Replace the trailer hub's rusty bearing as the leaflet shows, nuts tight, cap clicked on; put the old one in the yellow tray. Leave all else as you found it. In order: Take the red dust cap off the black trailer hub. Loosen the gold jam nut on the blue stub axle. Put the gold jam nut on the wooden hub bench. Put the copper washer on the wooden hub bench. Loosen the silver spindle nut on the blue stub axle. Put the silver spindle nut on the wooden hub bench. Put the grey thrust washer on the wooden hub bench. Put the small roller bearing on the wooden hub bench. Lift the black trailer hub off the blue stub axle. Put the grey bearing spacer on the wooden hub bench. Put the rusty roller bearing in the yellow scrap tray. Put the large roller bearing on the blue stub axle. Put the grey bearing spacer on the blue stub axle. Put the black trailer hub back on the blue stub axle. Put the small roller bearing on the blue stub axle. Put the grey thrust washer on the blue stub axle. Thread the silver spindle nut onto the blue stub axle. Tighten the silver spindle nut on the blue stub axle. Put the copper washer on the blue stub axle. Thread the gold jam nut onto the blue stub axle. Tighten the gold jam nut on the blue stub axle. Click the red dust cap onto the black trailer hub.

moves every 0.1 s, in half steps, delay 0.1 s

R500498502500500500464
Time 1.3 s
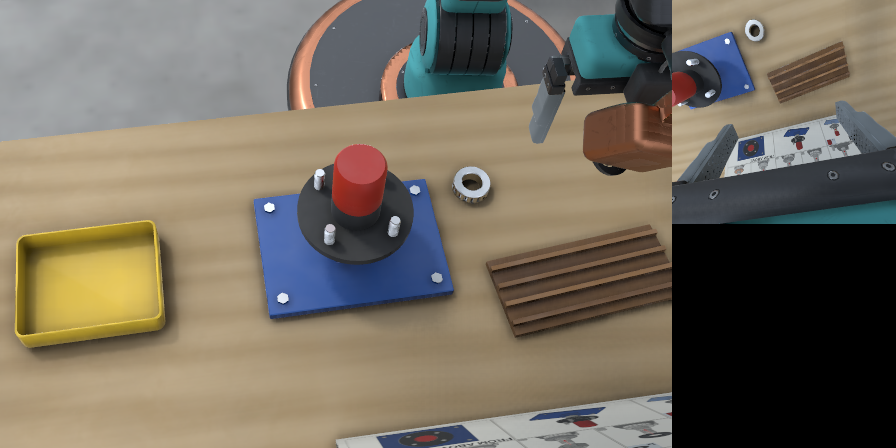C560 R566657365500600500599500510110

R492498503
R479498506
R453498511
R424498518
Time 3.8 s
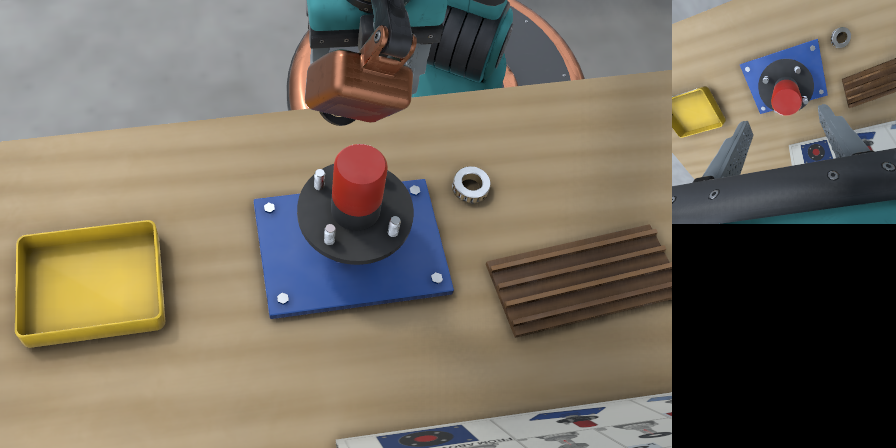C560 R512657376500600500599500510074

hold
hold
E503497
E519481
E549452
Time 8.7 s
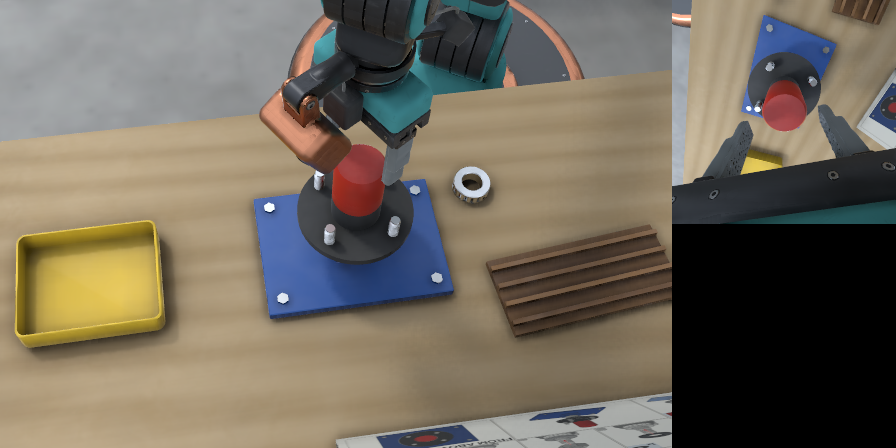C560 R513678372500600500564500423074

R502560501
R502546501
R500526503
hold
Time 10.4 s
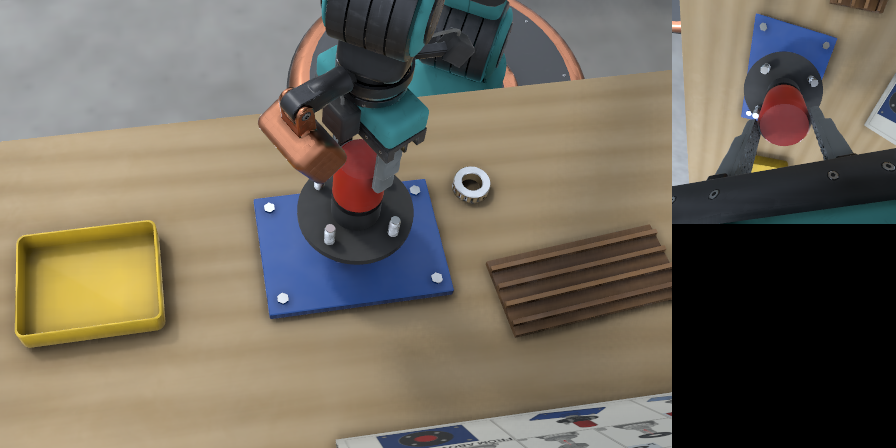C560 R513680371500600499560500420056

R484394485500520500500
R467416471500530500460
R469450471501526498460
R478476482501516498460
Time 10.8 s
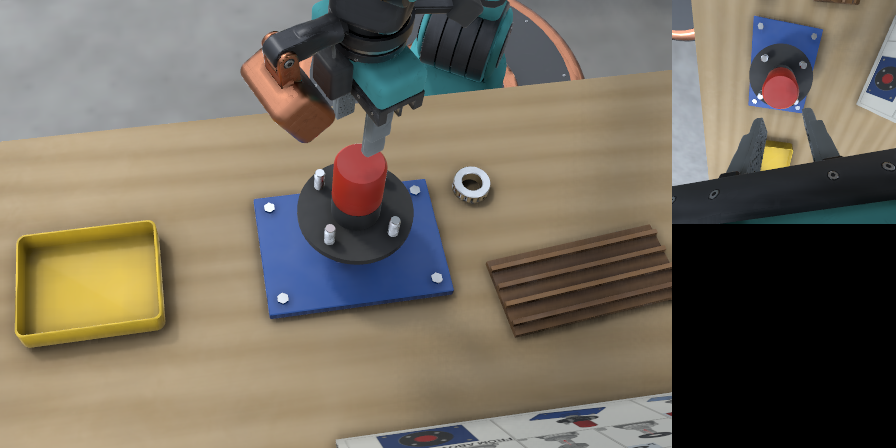C560 R510664369499600499551500414030

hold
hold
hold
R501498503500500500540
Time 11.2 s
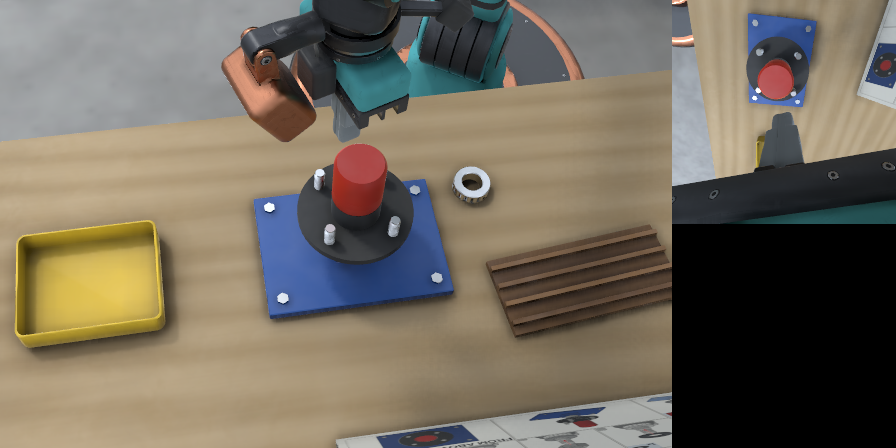C560 R508662367500600500547500412000

R502498501500500500540
R501498503500500500540
R504496502500500500540
R503496504
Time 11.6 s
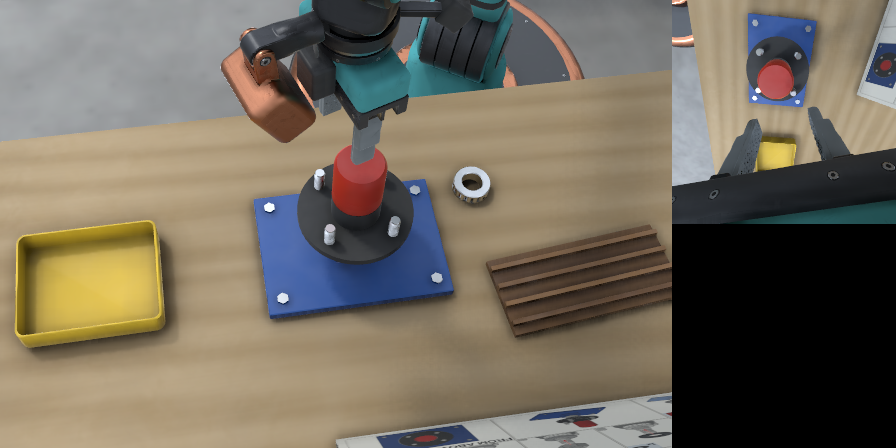C560 R508662367500600500547500412063

hold
R503500504500504500500
R506510506500516500500
R510522510499532502500
R515536514499548502500
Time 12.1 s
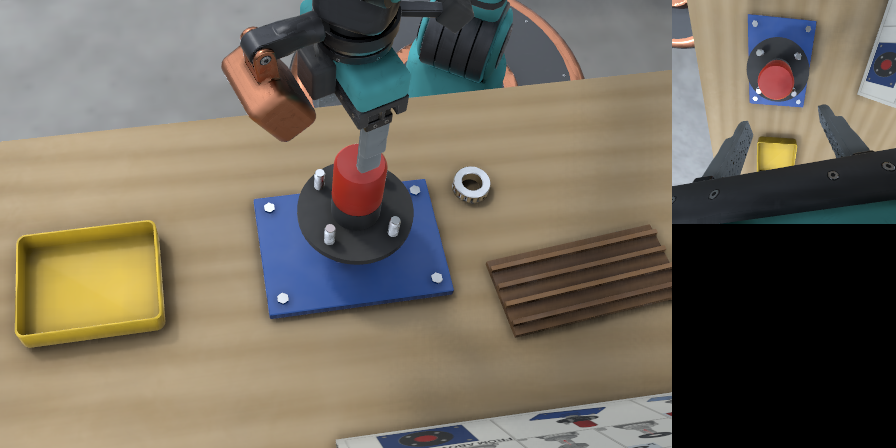C560 R508663367500600500545500411074

R519546517499558502500
R521554518500564500500
R520556518500564500500
R517556517500560500500
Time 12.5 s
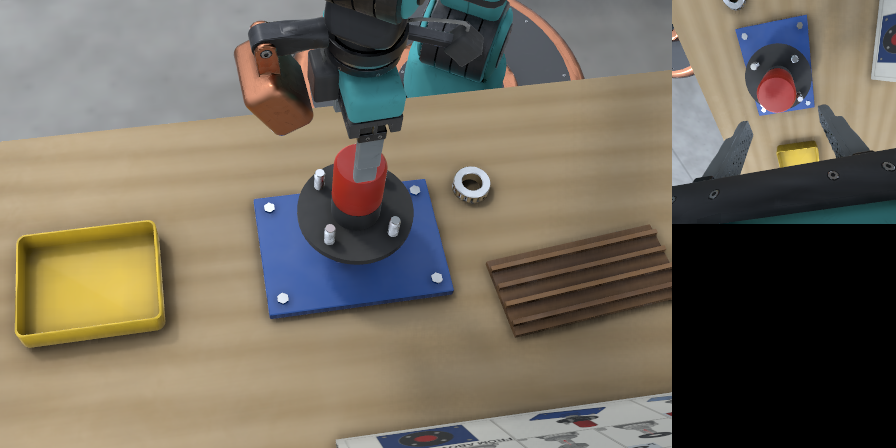C560 R510670369500600500518500402074

R515558515500550500500
R510564510500532500500
R504568506
R502560504
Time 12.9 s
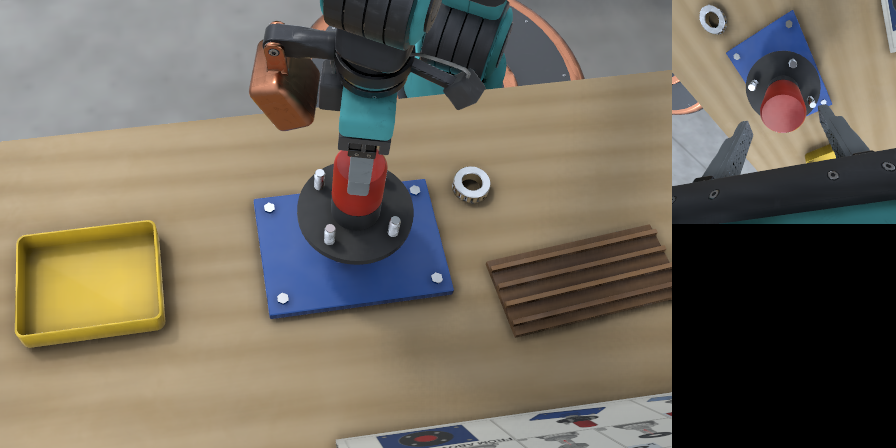C560 R513679371500600500488500401074

R500544502
R500524502
hold
hold
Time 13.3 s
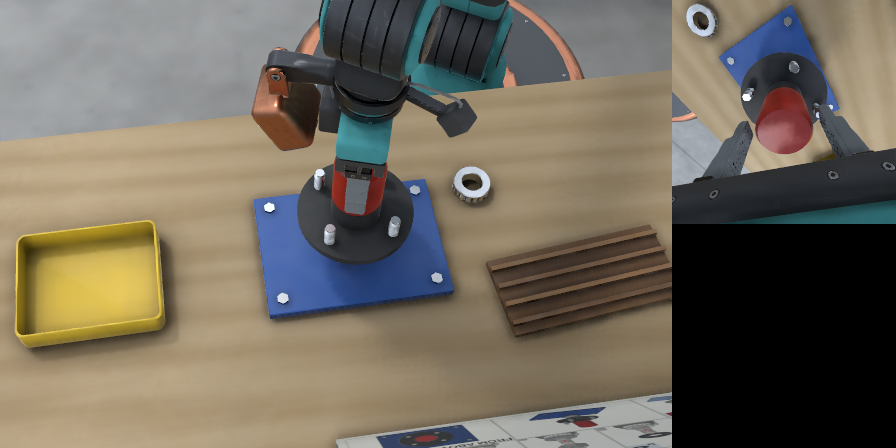C560 R513688371500600500486500401074

hold
R503498504500500500460
R503498504500500500460
R502498502500500500460
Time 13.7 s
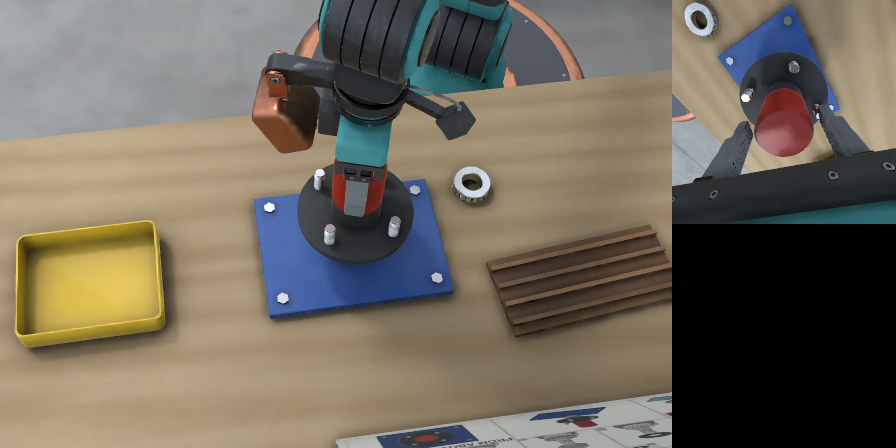C560 R513688371500600500486500401070

R502496502500500500460
R500496502500500500490
R500486502500500500490
R500472502500502500490
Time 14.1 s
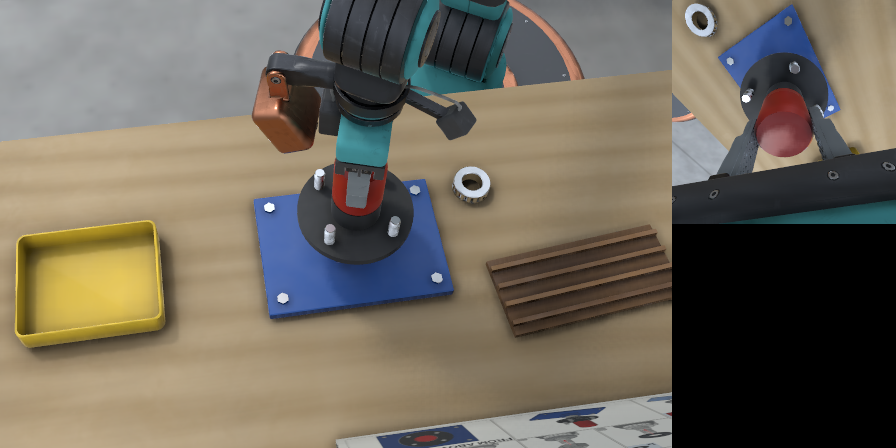C560 R513688371500600500486500401054

R502444502
R502416502
R498394500500502500500
R493382495500506500500
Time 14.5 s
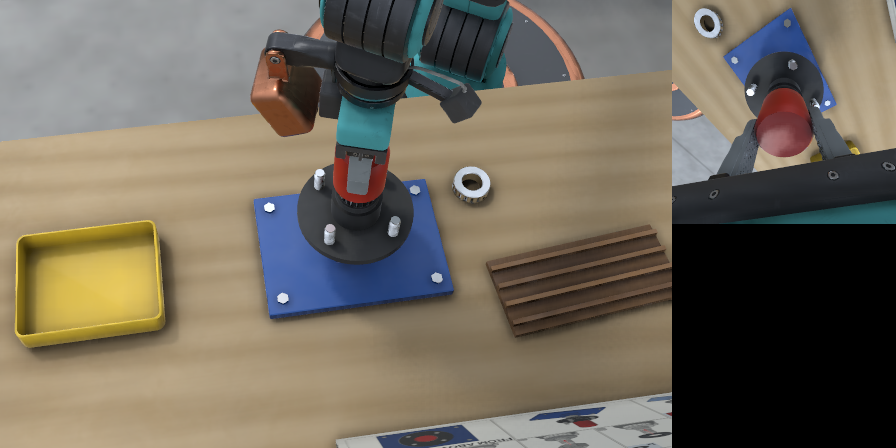C560 R513680371500600500485500401054

R479396483500514500500
R465420469500520500500
R445460451500524500500
R425498434500526500500
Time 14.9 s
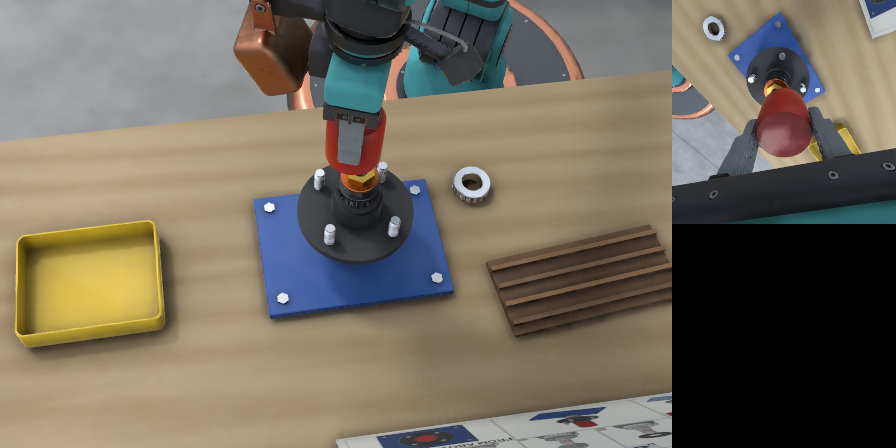C560 R509664368500600500478500402054

R414536424500530500500
R409564421500532500500
R415582425498534501500
R420594430498534501500
